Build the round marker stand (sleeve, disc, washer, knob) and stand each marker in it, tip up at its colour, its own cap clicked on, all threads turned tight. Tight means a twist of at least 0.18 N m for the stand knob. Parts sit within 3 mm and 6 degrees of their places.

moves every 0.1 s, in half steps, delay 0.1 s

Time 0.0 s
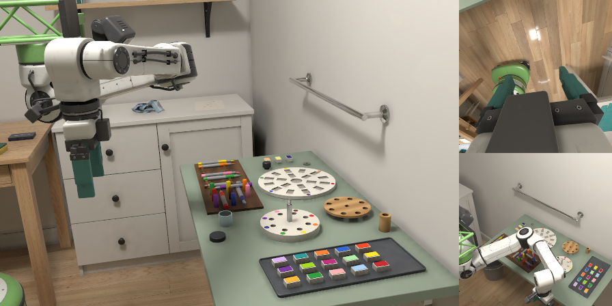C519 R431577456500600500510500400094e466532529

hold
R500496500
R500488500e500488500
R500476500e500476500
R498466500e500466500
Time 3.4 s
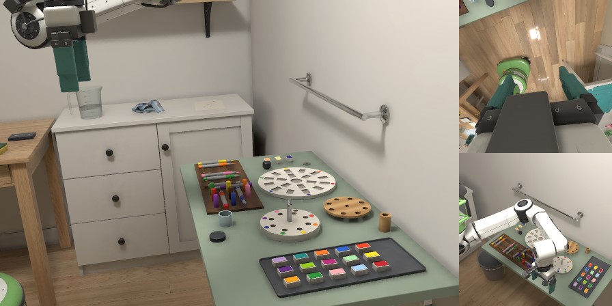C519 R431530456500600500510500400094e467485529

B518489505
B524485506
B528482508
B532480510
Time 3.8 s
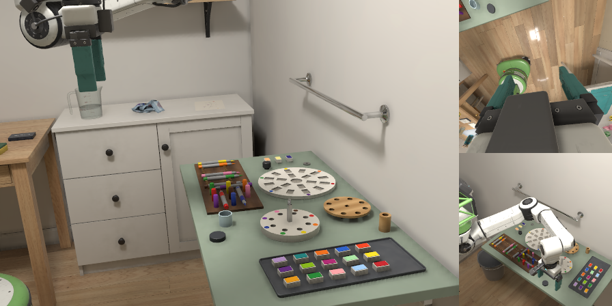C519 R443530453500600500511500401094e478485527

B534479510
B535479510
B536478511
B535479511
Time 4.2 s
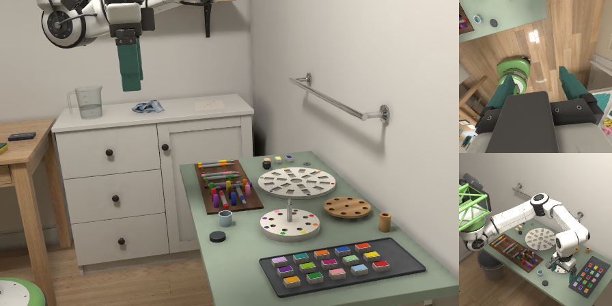C519 R462530450500600500515500401094e495485525

R500500500 B532480509
B528482508
B524485507
B519489506
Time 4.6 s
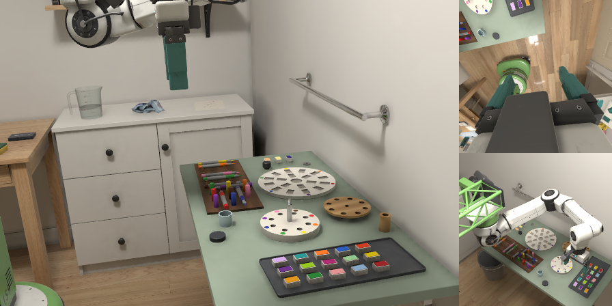C519 R480530448500600500517500402094e510485524

B512493504
B505496502
hold
hold
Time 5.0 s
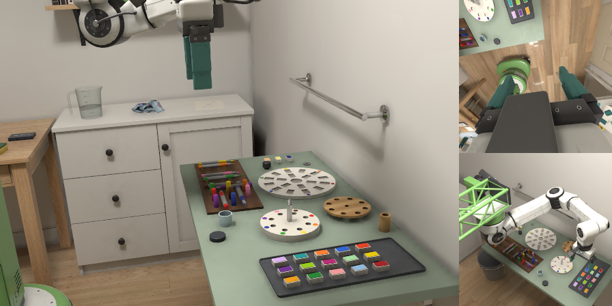C519 R485530447500600500518500402094e513485524

hold
hold
R519516512500500498500
R543534527501498494500
R564550539501496492500
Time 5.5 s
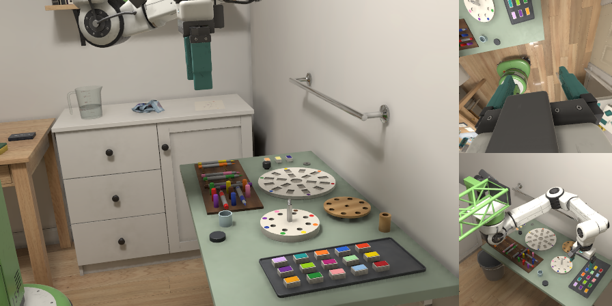C519 R488532449501600500518500402094e514487527

R575560546503496490460
R583566551503496488460e513524562
R587568552501496488460e509520561
R587568552501496488500
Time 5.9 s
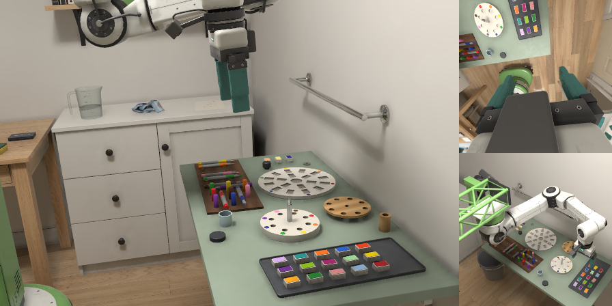C519 R505545459509600502522500402094e517492540

R587570554503496488500
R585568553503496488460
R585570551503496488460e501524546
R585570551503496488500e499522542
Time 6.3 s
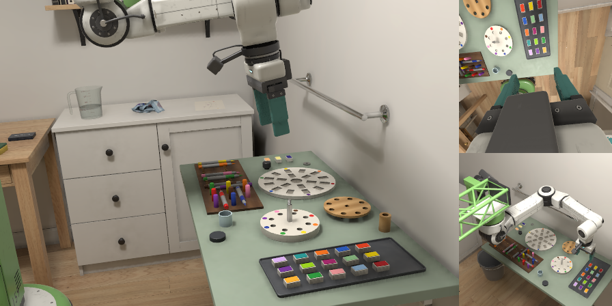C519 R523561471517598504525500403065e518499552

R585568551503496488500e498526540
R587568552501496488500e498532536
R587568552501496488500e498536534
R585568551503496488500e497534528
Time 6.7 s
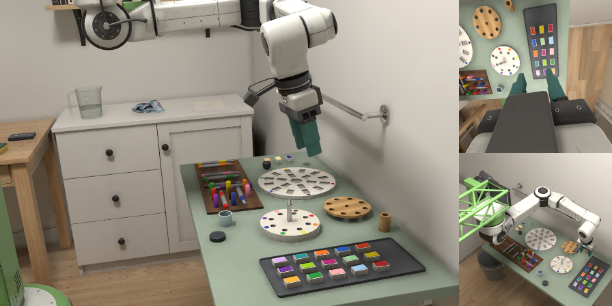C519 R542576482525597507527500404038e518506560

R583574553503496488500e496538522
R583570551503496488500e496534516
R583572551503496488500e497534508
R583572551503496488500
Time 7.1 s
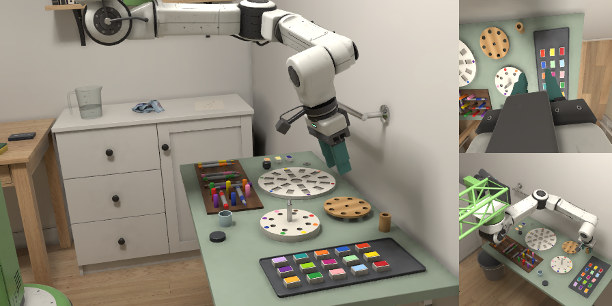C519 R560592494532594511530500405038e517514563

R583570551503496488500
R581574549503496488500
R579574547503496488500e493544487
R572568542501498490500e496538479
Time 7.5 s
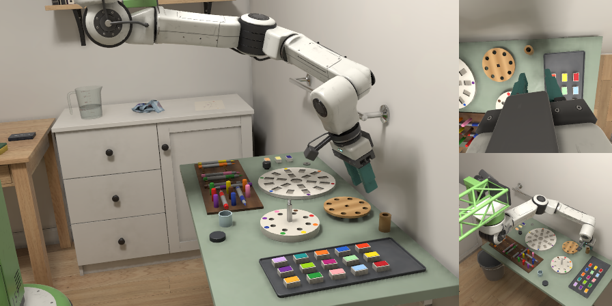C519 R578608505539591514533501406038e516524562

R561562535501498492500
R542556525503498494500
R527544515500498496500
R512524505
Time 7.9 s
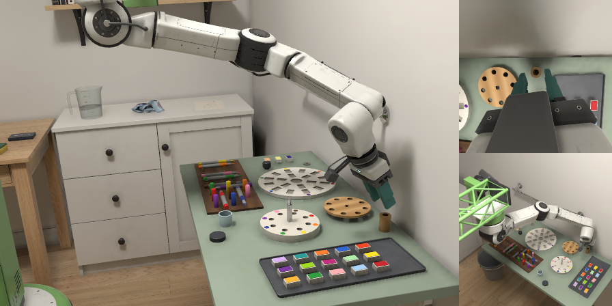C519 R590621513543589517535501406038e514532557

R504508500500500498500
hold
hold
hold
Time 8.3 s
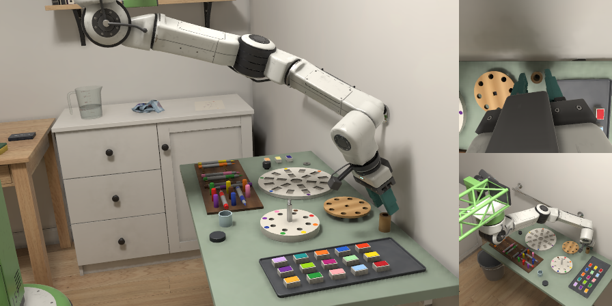C519 R591624513544588517535500406038e514533556

hold
hold
R500496498
hold
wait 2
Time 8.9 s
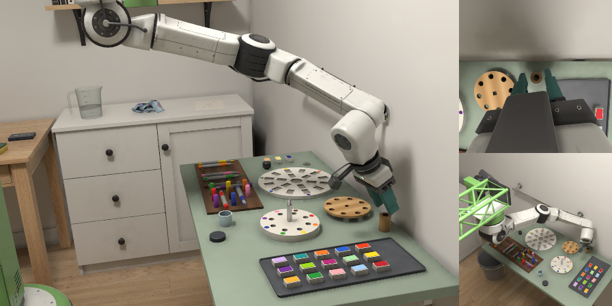C519 R591623513544588517535500406038e514533556

R498518502
R498536502
R498542500
R500536500
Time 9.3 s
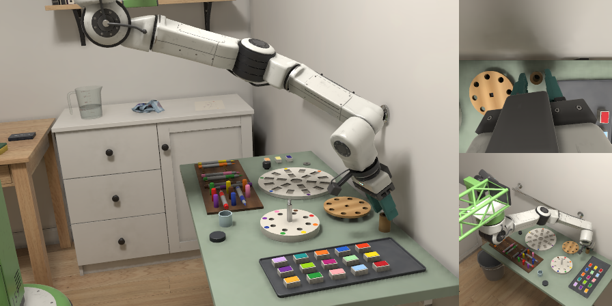C519 R591629513544588517535500406038e513537554

R500520500
hold
R500498500
R500500500500500500462
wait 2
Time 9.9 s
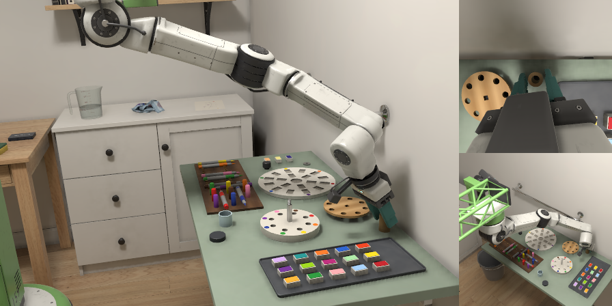C519 R591632513544588517535500406038e513539552

hold
hold
hold
hold
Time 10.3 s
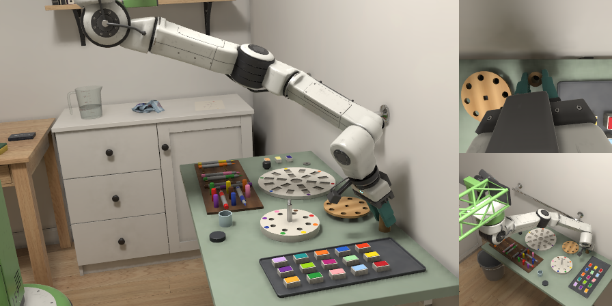C519 R591632513544588517535500406027e513539552

hold
R492476501498502500500
R480452502498504500500e509460543
R455440507500512500500
R429442508502518500500
